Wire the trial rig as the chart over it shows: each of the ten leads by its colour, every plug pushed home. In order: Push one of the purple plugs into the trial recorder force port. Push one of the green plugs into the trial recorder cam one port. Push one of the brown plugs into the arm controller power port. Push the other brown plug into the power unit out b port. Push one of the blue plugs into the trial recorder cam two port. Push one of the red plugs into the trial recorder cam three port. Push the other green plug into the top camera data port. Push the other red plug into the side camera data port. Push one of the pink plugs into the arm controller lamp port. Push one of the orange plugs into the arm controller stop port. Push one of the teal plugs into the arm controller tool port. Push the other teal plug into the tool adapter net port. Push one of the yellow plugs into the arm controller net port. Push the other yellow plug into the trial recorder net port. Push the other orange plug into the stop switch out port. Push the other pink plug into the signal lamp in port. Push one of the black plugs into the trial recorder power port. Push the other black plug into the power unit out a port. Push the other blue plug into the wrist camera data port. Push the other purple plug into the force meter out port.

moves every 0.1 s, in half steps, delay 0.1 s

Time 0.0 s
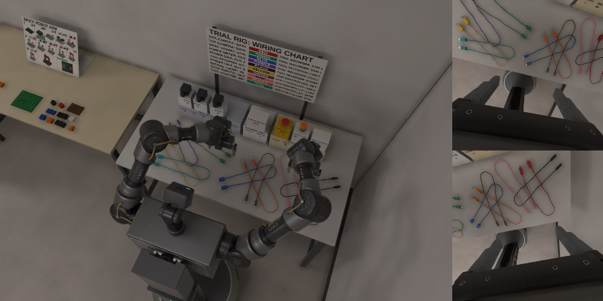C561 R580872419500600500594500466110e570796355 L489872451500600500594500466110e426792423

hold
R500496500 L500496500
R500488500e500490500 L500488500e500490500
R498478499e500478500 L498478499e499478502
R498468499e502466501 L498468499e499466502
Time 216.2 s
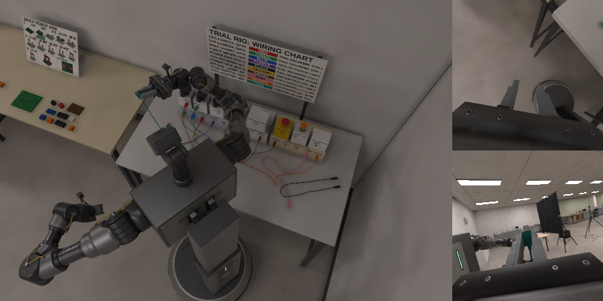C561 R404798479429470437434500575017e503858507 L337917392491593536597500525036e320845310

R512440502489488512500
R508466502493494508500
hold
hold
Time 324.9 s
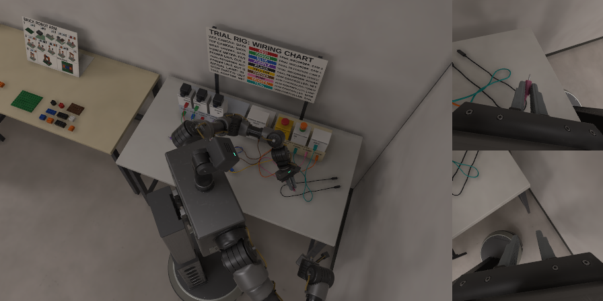C561 R590916329526593528574500433035e562855251 L580931429540577450422500437012e496877492

L504492527497462496500
L503494529499462497500
L504494527499462497500
L503496529499460497500
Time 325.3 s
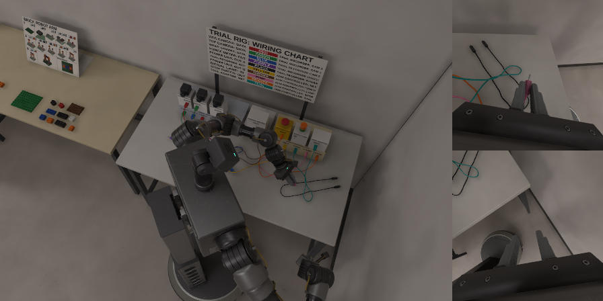C561 R590916329525593528574500433035e562855251 L581929434552575460439500420012e490880493

L503496529499460497500
L500496530500462500500
L500496530500462500500
L500496530500460500500
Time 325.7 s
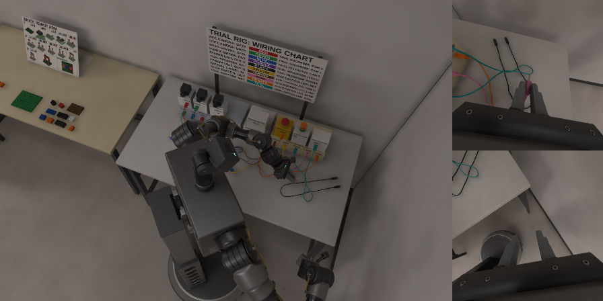C561 R590916329526593528574500433035e562855251 L581928440562574476464500407012e484884492

L500498530502460501500
L500496530501462503500
L500496530501462503500
L498496529501460503500
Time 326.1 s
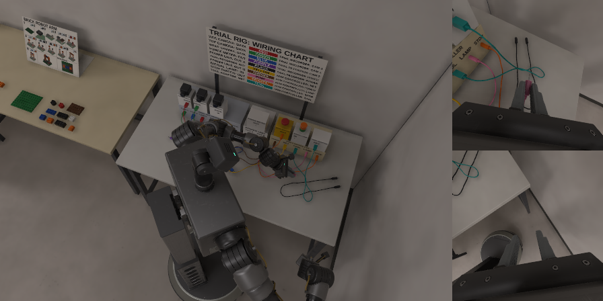C561 R590916329526593528574499433035e562855251 L581928446566575494491500400012e481887489

L496498528500460504500e504510484
L497498530500462504500e509508484
L497498530500462504500
L495498529500462504500
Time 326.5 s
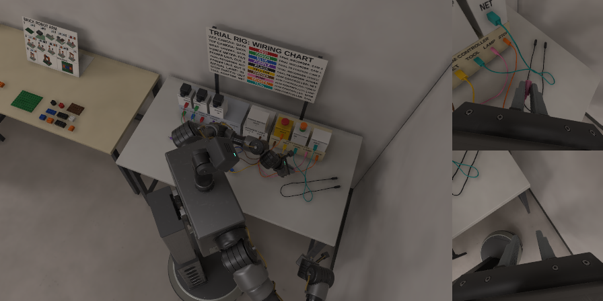C561 R590916329526593528574499433035e562855251 L581927452563577512519500402012e482889485

L495496529499460506500
L497496530497462505500
L494498531497462505500
L495498534497462505500
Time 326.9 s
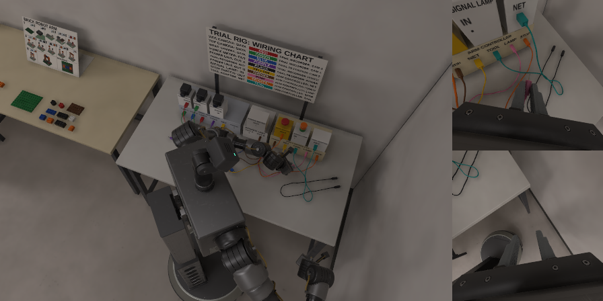C561 R590916329526593528574499433035e562855251 L580927459553580528547499412012e484892478

L497496535497462505500
L500496538497462505500
L501496544497462505500
L504498550495462504500
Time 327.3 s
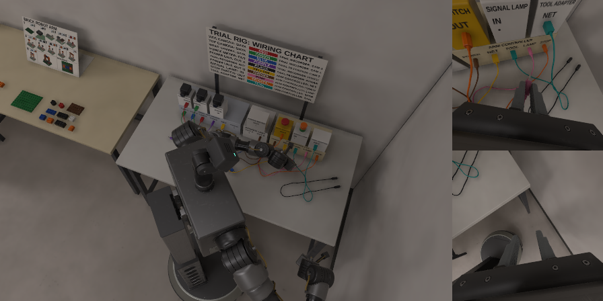C561 R590916329526593528574499433035e562855251 L579926465543582538567500426012e487893475

L510498558495460504500
L512496561495462504500
L513496560494464503500
L507498538496478503500
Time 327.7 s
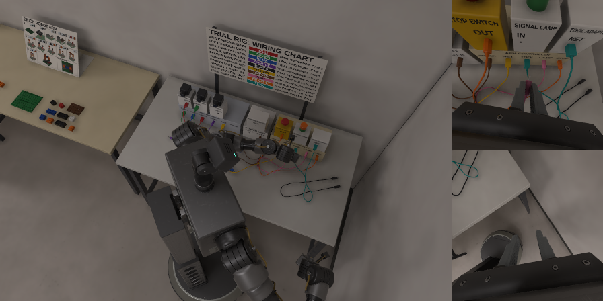C561 R590916329526593528574499433035e562855251 L581926477528585545585500447012e493891473

hold
hold
hold
hold
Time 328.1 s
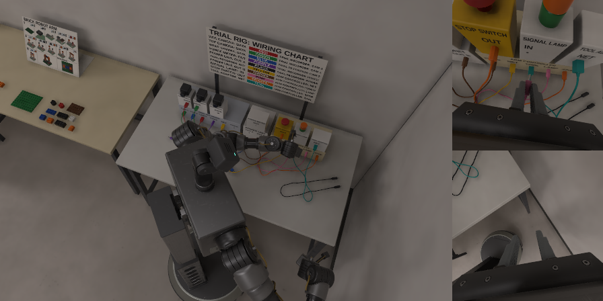C561 R590916329526593528574499433035e562855251 L582925481523586546590500456012e495890473

hold
hold
L502500501
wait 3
L505498521497490501500
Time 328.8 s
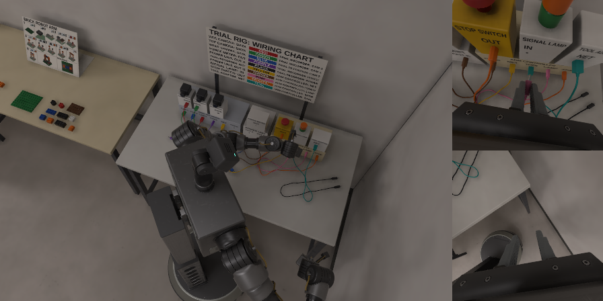C561 R590916329526593528574499433035e562855251 L582925482523586546590500455012e496890473

L509498542497482501500
L512498545497486501500
L510498535
L506498519
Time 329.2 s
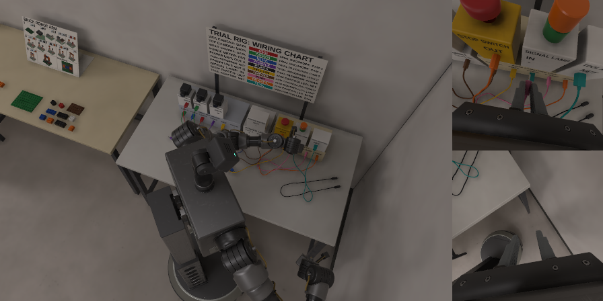C561 R590916329526593528574499433035e562855251 L584925488518587547593500463012e498889473

hold
hold
hold
hold
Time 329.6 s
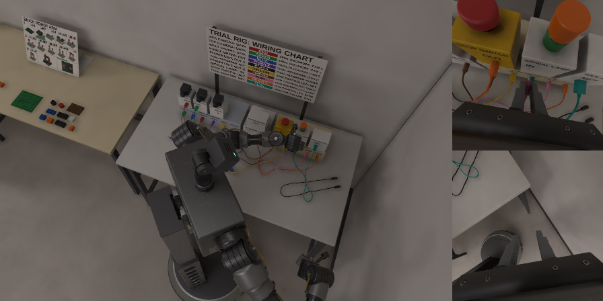C561 R590916329526593528574499433035e562855251 L585925490518587547593500463012e499888474

hold
hold
L497500510
L496502516
L499502518
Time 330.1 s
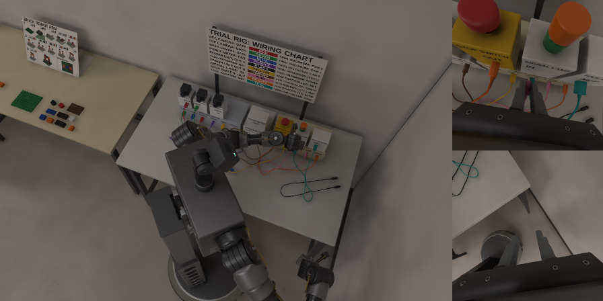C561 R590916329526593528574500433035e562855251 L585925491518587547593500463012e499888474

L503502515
L505500516
L505500516
L508500518
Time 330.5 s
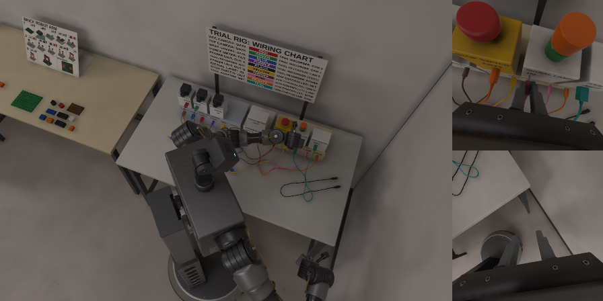C561 R590916329526593528574500433035e562855251 L585925495518587546593500463012e499887475

L507500520
L509500521
L510500524
L509500521
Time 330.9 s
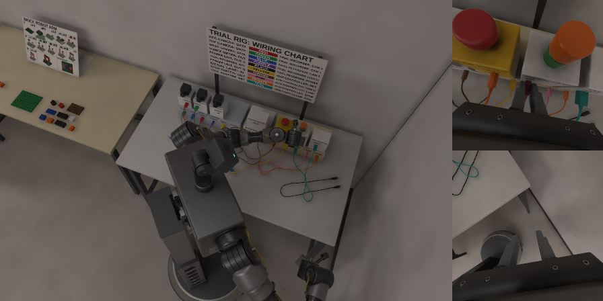C561 R589916329526593528574500433035e561855251 L586925497517587546593501463012e500886475

hold
hold
hold
L503500506
L499500497
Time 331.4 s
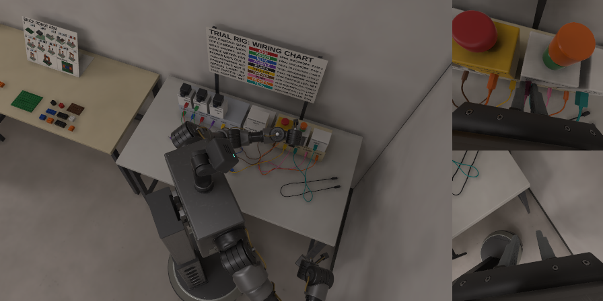C561 R589916329526593528574500433035e561855251 L586925497517587545593501463012e500886475

L498500495
hold
hold
hold
